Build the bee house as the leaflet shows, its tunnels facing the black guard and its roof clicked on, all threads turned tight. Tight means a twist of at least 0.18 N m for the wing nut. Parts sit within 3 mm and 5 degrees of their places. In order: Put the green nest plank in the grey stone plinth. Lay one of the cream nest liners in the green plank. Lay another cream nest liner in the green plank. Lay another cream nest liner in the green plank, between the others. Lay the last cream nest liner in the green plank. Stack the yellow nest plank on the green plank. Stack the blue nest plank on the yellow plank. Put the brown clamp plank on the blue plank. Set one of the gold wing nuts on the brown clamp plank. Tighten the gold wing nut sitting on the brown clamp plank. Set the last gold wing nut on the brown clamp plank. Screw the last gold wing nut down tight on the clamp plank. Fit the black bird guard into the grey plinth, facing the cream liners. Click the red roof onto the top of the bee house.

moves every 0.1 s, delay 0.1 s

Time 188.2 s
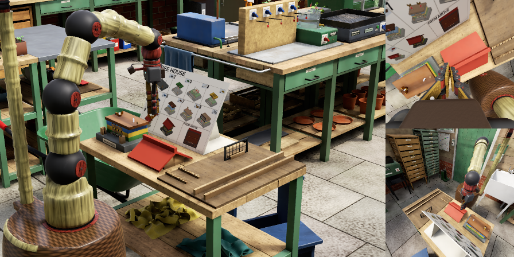C521 R459690795501600499535499406002e414592705

R459504546501465501500
R462508540501469501500
R473514526501477500500
R485516513501485500500
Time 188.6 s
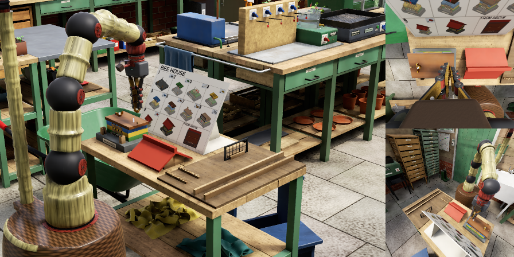C521 R443691814501600499574499433002e412596717

R495511503501492501500
hold
R500499499
hold
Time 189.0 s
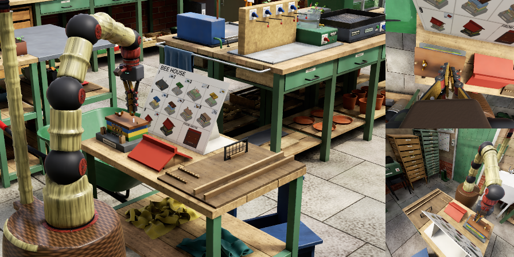C521 R439696817500600500583500444002e412597720

hold
hold
hold
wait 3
R500498498
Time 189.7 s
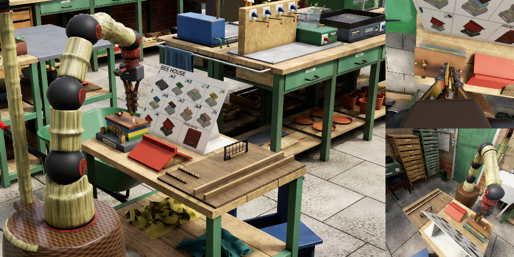C521 R439696818500600500583500444002e412598720

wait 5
R500498497
R501499495
R502499493
R502499492
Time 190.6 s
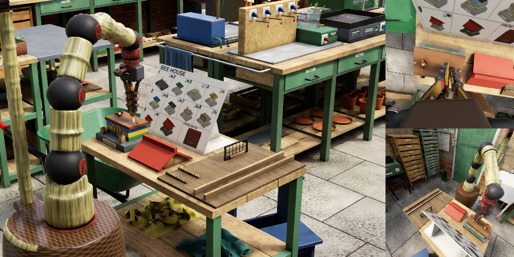C521 R439696817500600500583500444002e411597720

R502499493
R501501495
R500503498
R500505499
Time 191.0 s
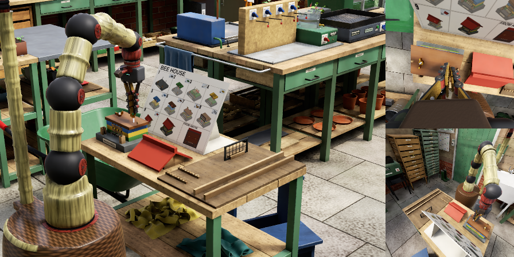C521 R440697815500600500583500444002e412597718

R500505499
R500504498
R500504498
R500504498
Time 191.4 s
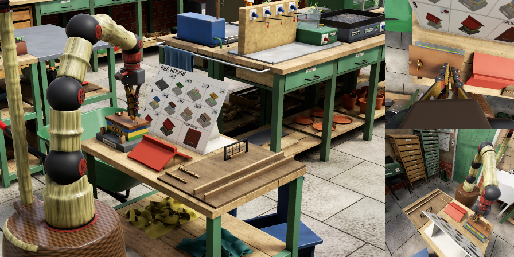C521 R440699815500600500583500444002e412597719

R500504498
R500502498
hold
R500498498
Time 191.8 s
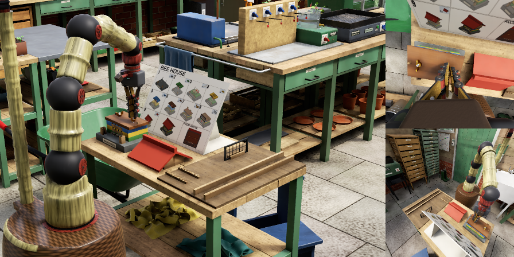C521 R440701815501600500583500444002e412598719

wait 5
R499498498500500500510
R499498498500500500507
hold
hold
hold
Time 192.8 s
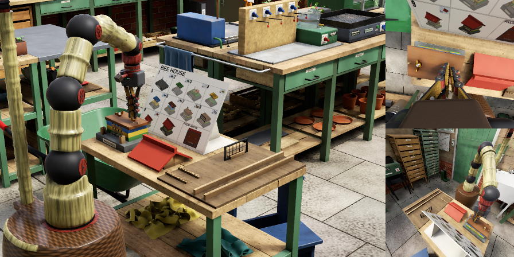C521 R440701815501600500583500444004e412597719

hold
R499498498
R498498495
R497500494
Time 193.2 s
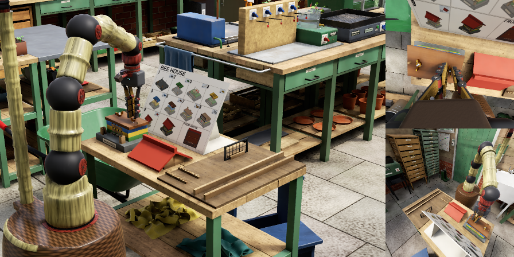C521 R440701815500600500583500444013e412597719

R498502496
R499502498
R500501499
hold
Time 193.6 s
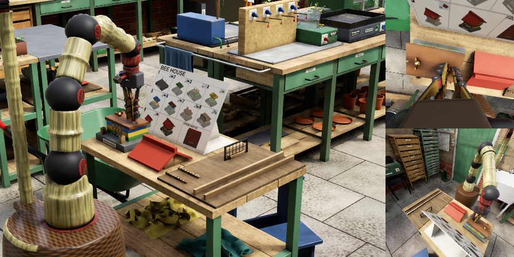C521 R439702813500600500583500444013e411597718

hold
hold
R500498499500521500500
R500498499500541500500
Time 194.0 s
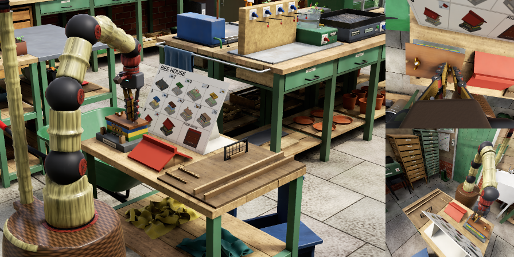C521 R439703813500600500582500443013e411597718

R500498499500552500500
R500498499500552500500
R500498498500553499500
R500498498500553499500
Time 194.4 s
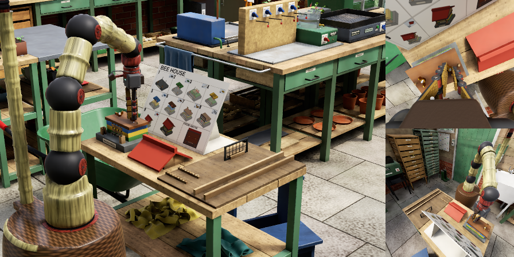C521 R439703814500600500525500403013e412597719

R500498498500552500500
R500498498500552500500
R500498498500553500500
R499498498500553500500
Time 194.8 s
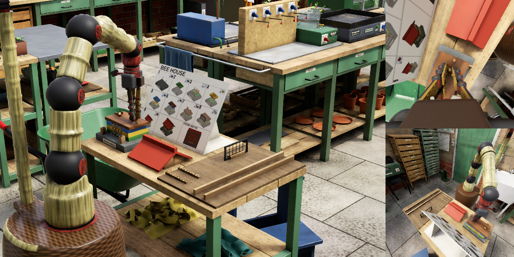C521 R439703814500600500454500411013e412597719

R499498498500553500500
R499498498500553500500
R499498499500552499500
R499498499500549499500
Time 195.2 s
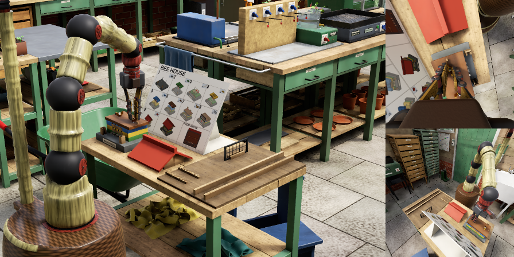C521 R439703813499600500406499465013e412597719

R499498499500532500500
R499498499500514500500
hold
hold
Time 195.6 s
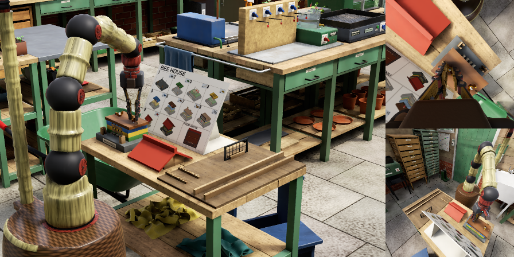C521 R439703813500600500400500503013e412597719

hold
R500492499501499501527
R500488499501496501500
R500489499501477500500
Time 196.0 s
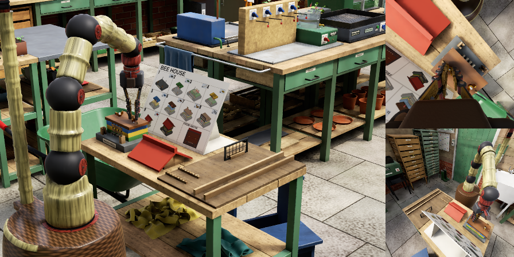C521 R439701814500600500400500502013e412597719

R500495498500456500500
R500498499500443500500
R500499499500441500500
R500499498500441500500
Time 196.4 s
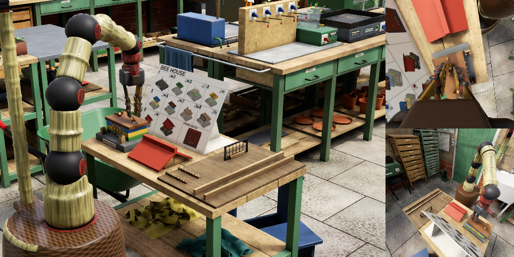C521 R439700814500600500416500445025e411597718

R499498498500441500500
R500498498500441500500
R500498499500441500500
R500498499500441501500
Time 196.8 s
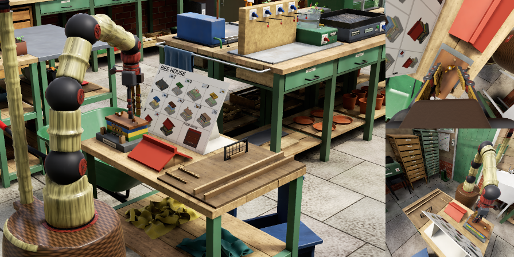C521 R439700813501600500483500401040e411597718

R500498499500441501500
R500498498500441500500
R500499498500441500500
R500498498500441500500
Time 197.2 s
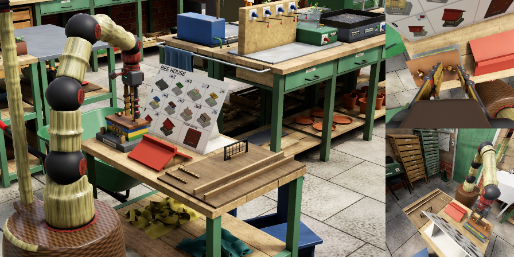C521 R439700813501600500561500421040e411597718

R500498499500441500500
R500498499501441500500
R500498499500441501500
R500498498500441500500
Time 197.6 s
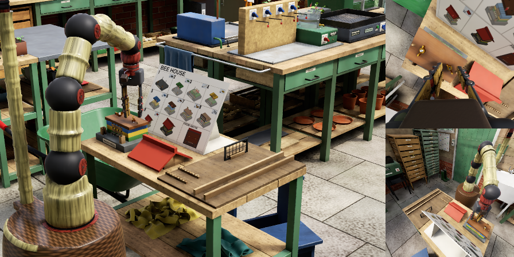C521 R439700814501600501600499491040e411597718

R500498499500441500500
R499499498500441500500
R500498499500441500500
R500498499500441501500
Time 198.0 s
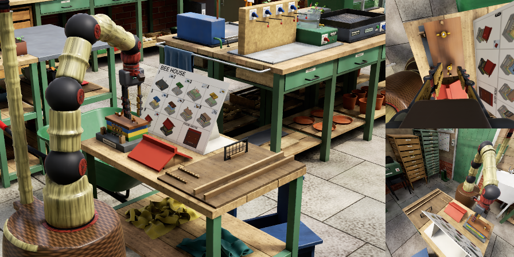C521 R439700813501600500575499567040e411597718

R500498499501441501500
R500499498501441500500
R500498498501441500500
R499498498500440500500
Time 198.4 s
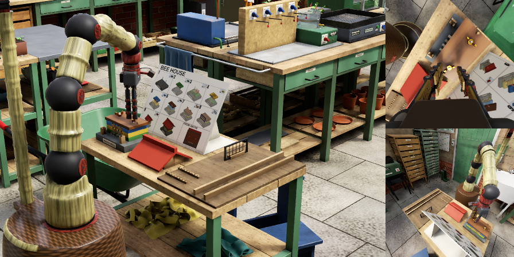C521 R439700813500600501502499600040e411597717

R500498499500441500500
R500499499500441500500
R500499499500445500472
R499503498500463500500
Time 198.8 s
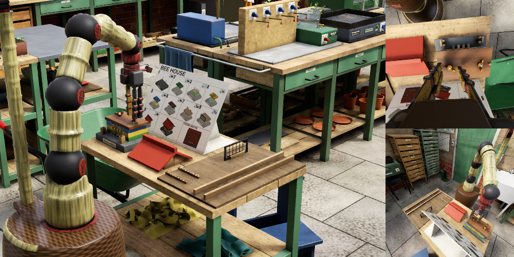C521 R439700814500600500428500570040e411597718

R499507498500488500500
R500506498500520500500
R500502499501544500500
R500498499501557500500
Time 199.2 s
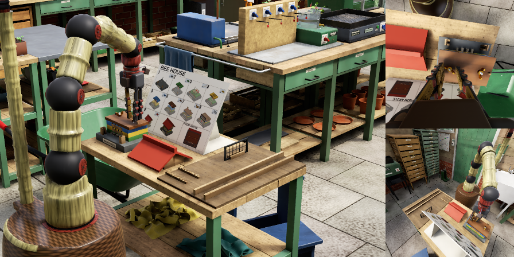C521 R439702813500600500426500567029e412597719

R499498499501560500500
R500498501500560500500
R500498500500559500500
R501498500500559499500
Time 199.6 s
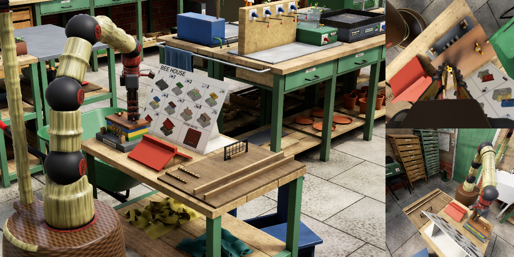C521 R439703813500600500498500600013e412597718

R501497499500559499500
R500497499500559499500
R500497499501560500500
R500497499501560500500
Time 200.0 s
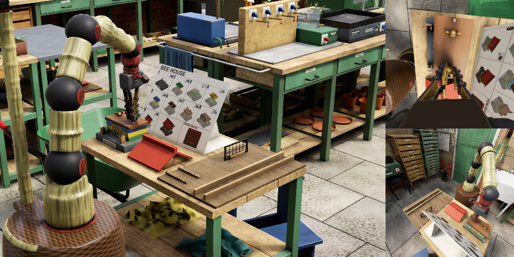C521 R439703813500600500572500569013e411597719

R501498499500559500500
R501498499500559500500
R501498499500559500500
R500498499500559500500
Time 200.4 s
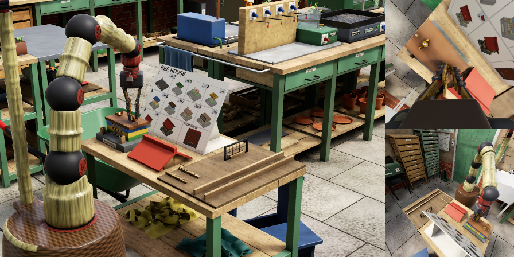C521 R439702814500600500600500494013e412597718

R500498499500559499500
R500498498500559499500
R500498498500559500500
R500498498500559500500
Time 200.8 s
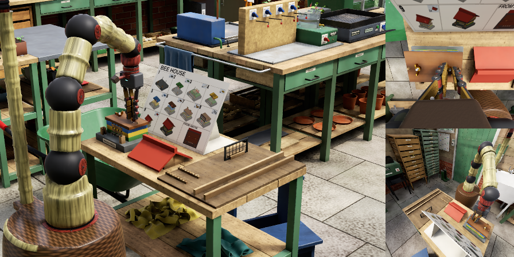C521 R439702814501600500564500423013e411597719

R500498498500560500500
R500498498500560500500
R499498498500559500500
R499498498500559500500
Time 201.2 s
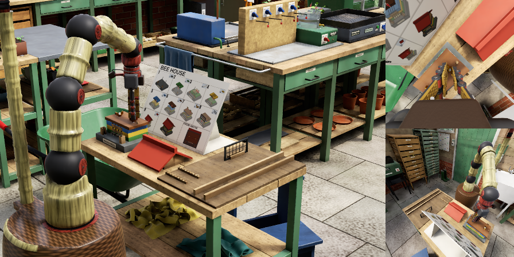C521 R439702814500600500487500401013e412597719

R499498498500559500500
R499498498500559500500
R499498498500559500500
R499498498500559500500
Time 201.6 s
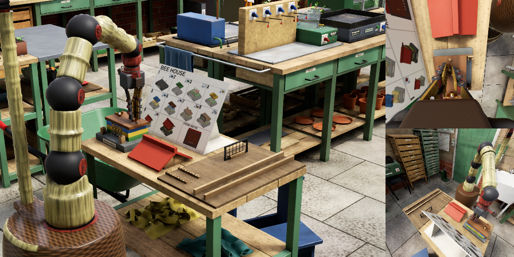C521 R439702813500600500419500442013e412597719

R499498499500556500500
R499498499500537500500
hold
hold
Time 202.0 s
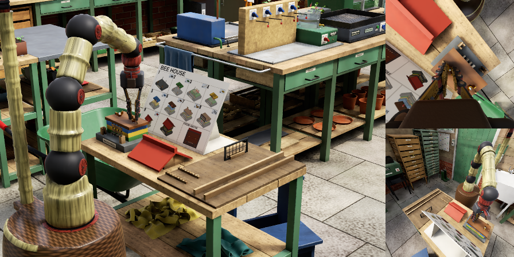C521 R439702813500600500400500501013e412597718

R499498499500500500500
hold
hold
R500493499500499500527
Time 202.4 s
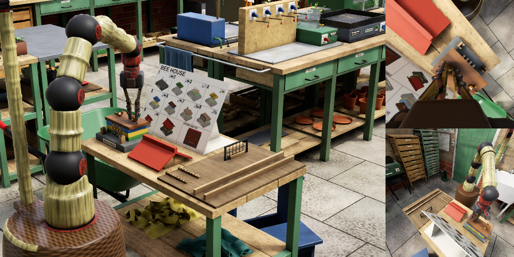C521 R439702813500600500400500502013e412597719

R500488499500496500500
R500489499500477500500
R500495498500456500500
R500499499500443501500
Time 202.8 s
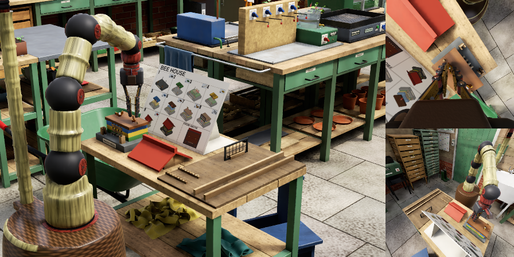C521 R439699813500600500402500482013e411597718

R500499499500441501500
R500498499501441500500
R500498498501441500500
R499498498500441500500
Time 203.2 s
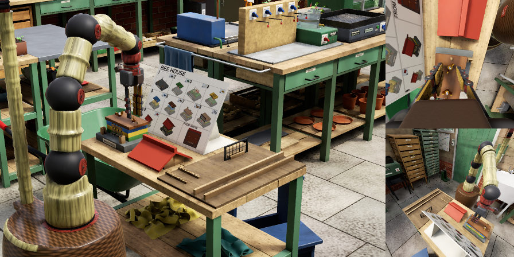C521 R439700814500600500446500416040e411597718

R500499498500441500500
R500499499500441500500
R500498498500441501500
R500497499500441500500
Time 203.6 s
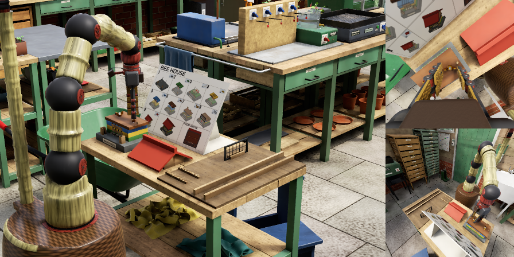C521 R439700813501600500524500403040e411597718

R500498499500441500500
R500498499500441500500
R500499498500441500500
R500498498500441500500
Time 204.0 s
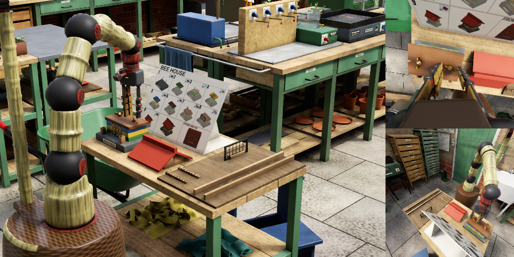C521 R439700814501600500588499452040e411597718

R500498498500441500500
R500498499500441501500
R500498499500441501500
R500499499500441500500
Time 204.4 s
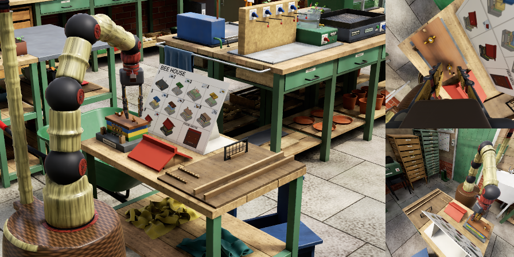C521 R439700813500600500595500532040e411597718

R500498499501440500500
R499498498501440500500
R500498498500441500500
R500498498500441500500
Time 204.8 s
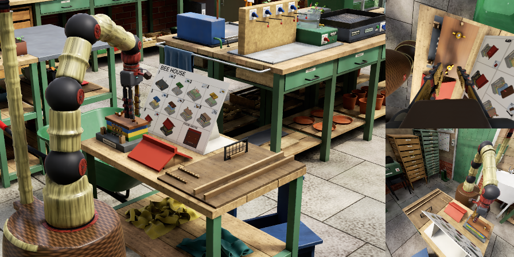C521 R439700813500600501541499591040e411597717

R500499499500441500500
R500498499500441501500
R499498499500441500500
R500498499501441500500
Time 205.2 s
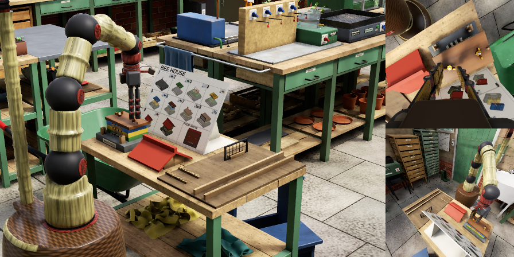C521 R439700814500600500461500592040e411597718

R499499498501445500473
R500503498500464501500
R500508498500489500500
R500507499500520500500
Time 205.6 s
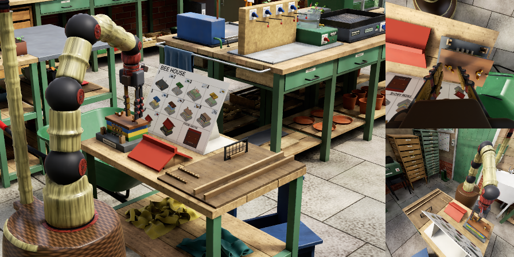C521 R439701813499600500415499552040e411597718

R500502499500544500500
R500497499500556500500
R500497499500559500500
R499497500500559499500
